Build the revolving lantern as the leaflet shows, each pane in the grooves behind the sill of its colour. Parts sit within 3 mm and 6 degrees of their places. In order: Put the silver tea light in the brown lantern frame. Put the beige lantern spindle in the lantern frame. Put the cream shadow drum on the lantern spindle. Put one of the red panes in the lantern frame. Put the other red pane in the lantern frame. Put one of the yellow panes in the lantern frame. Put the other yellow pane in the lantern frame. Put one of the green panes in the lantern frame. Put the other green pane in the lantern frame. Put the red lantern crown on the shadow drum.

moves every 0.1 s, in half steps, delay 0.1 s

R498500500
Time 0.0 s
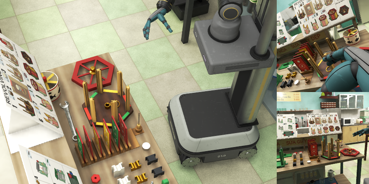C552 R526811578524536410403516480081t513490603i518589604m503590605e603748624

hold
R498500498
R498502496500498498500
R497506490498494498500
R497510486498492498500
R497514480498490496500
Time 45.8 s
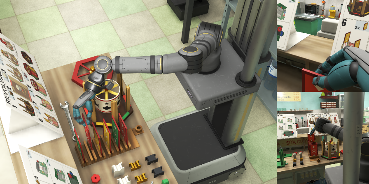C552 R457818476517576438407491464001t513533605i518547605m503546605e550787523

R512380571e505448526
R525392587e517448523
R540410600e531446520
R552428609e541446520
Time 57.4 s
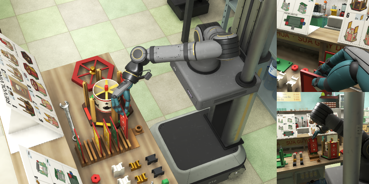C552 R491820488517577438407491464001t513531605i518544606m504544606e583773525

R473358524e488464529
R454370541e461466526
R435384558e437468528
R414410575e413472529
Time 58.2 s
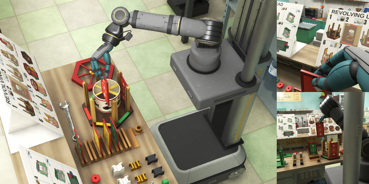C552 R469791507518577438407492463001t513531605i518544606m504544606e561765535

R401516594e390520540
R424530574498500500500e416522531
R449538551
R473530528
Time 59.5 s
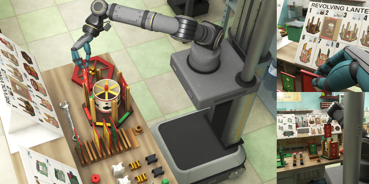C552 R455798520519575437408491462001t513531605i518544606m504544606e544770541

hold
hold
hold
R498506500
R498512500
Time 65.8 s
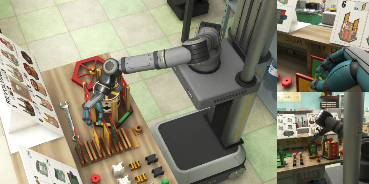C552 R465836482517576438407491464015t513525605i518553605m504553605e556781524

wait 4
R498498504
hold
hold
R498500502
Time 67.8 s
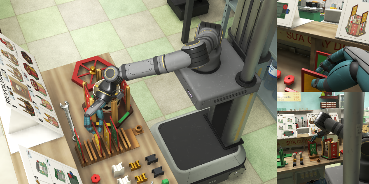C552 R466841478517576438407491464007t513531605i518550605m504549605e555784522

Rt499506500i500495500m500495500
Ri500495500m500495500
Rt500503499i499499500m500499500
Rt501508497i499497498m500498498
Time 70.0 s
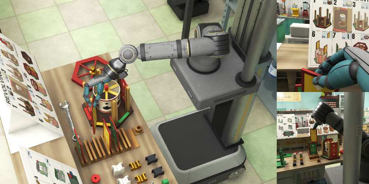C552 R465807485488576437401492509001t513534605i518547605m504547606e574774525

R504460528500550502500
R505464526500550502500
R505468526500550502500
R506472528500550500500
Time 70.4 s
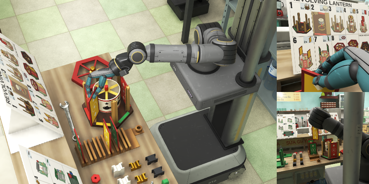C552 R465800490469576443408491538001t513534605i518547605m504547606e581782519

R508476528498550500500
R508478528498550500500
R508480528500550502500
R508482528500552502500
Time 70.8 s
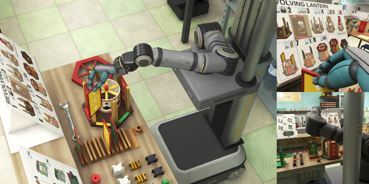C552 R466796494455576453422491561001t513534605i518547605m504547606e581790516

R508484528500552502500
R510488528500550500500
R510490528500550500500
R510492528500550500500
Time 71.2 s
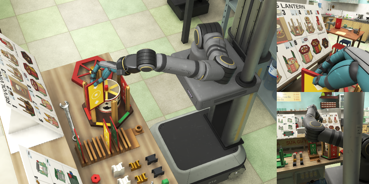C552 R467794499443576468441491581001t513534605i518547605m504547606e578796514

R510492528500550500500e458524494
R509494526500550500500
R507496526500550500500
R507500526500550500500
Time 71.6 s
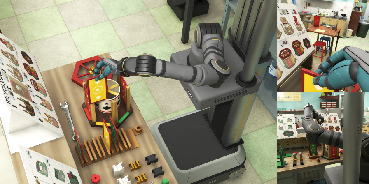C552 R468793503437576482462491592001t513534605i518547605m504547606e574799513

R507502524500550500500
R507504522500550500500
R507506520500548500500
R507510518500546500500
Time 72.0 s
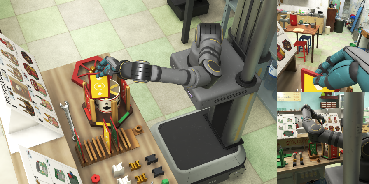C552 R469793507434576499488491599001t513534605i518547605m504547606e566800514

R505518512500536498500
R502524508500526498500
R500520506500516498500
R498512504
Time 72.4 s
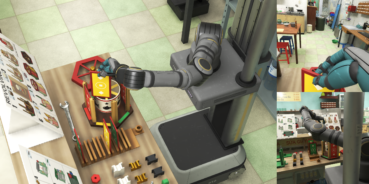C552 R470796509436576514511491599001t513534605i518547605m504547606e557799516

hold
hold
hold
hold
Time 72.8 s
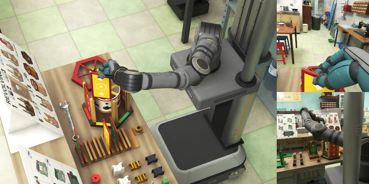C552 R470797509437576516514490599001t513534605i518547605m504547606e557799516

R500508502498496498500
R500516500498494498500
R500516500498494498500
hold
hold
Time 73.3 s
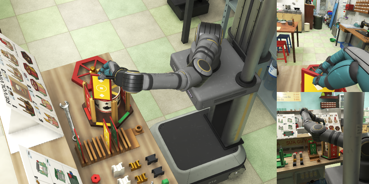C552 R471799509437577514511491599001t513534605i518547605m504547606e559800515

hold
hold
R498504502500500498500
R498508502
R498512502502498498500
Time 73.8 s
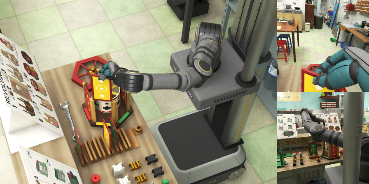C552 R471800509437577513511491599001t513534605i518547605m504547606e559801515

R498514502t501508498m500495498
R498512502
hold
hold
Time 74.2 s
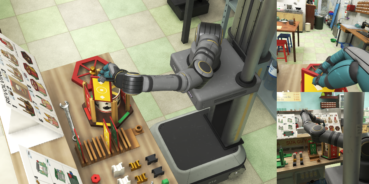C552 R470802509438577514510490599001t513533605i518547605m503546606e560802515

hold
hold
R500516504
R500538504e508528492
R500564502
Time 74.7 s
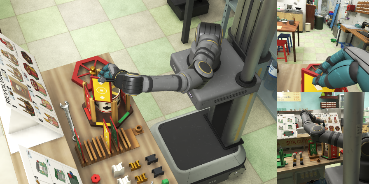C552 R470803509438577514510490599001t513533605i518547605m503546606e560803514

R498582502498500500500
R498594502
R500600502498498500500
R500602504
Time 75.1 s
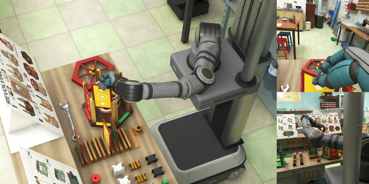C552 R470814509438577513509491599001t513533605i518547605m503546606e563809513

R500600502e522558499
R500590504
R500578502500500500500
R500556502
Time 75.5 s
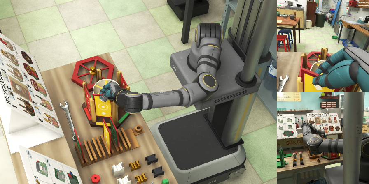C552 R470831509438577512509491599001t513533605i518547605m503546606e567820513

R500536502
R498520502
R498508502
hold
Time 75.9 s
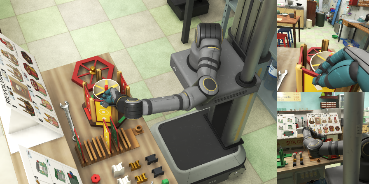C552 R471837509437577512509491599001t513533605i518547605m503546606e568822513

hold
Rt500507498i500497499m500497499
Rt500502500i500499500m500499500
Rt500499500i500501500m500501500
Rt500499500i500501500m500501500
Rt500498500i500502500m500502500
Rt500498500i500503500m500503500
Rt500493499i500506500m500505499
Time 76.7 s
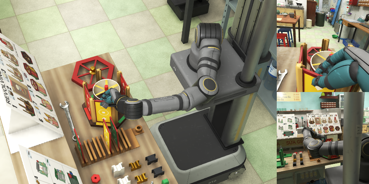C552 R471838509437577512509491599006t513531606i518550605m503548606e568822513

Rt500493499m500505499
Rt500495499i500503500
Ri499500500
hold
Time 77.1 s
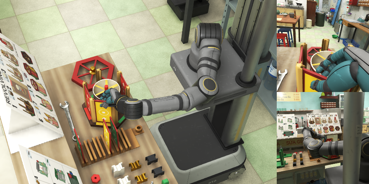C552 R471838509437577512509491599016t513525605i518554605m503553605e568822513

Ri500499500
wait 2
R508478502
R516460499500496500500t500501500
R516458499498484500500
R512468499496472498500
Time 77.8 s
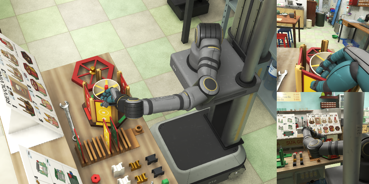C552 R472834509437577512508491599016t513525605i518553605m503553605e570820512

R506480502496460496500e556502497
R504484504496456496500
R502488502496452494500
R502488500494452494500
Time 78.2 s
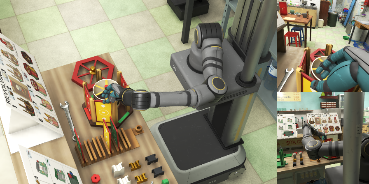C552 R473831508438578497487494599015t513526605i518553605m503553605e579820512

R500490498494452492500
R500490496494452492500
R498490494494452492500
R498490492496452492500e526460503
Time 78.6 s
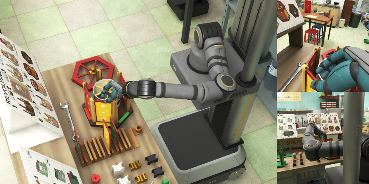C552 R474829507445580478461498592015t513526605i518553605m503553605e585815512

R497492488498452492500e518460503
R495492486498452494500
R495494482498450496500
R495494482498450500500
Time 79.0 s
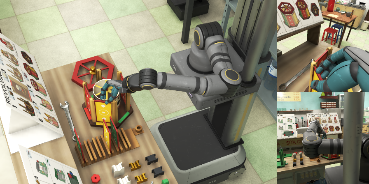C552 R474828504456582464438502579015t513526605i518553605m503553605e588808513

R495496480500450502500
R495498480500452504500
R495500478500452504500e499450510
R495502478498452506500e495450510
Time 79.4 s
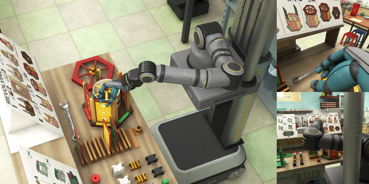C552 R473828500467582453420501559015t513526605i518553605m503553605e589799514

R495504480498452508500e489454511
R495504480496450508500e482458509
R495506482496450508500e476464507
R495506482496450508500
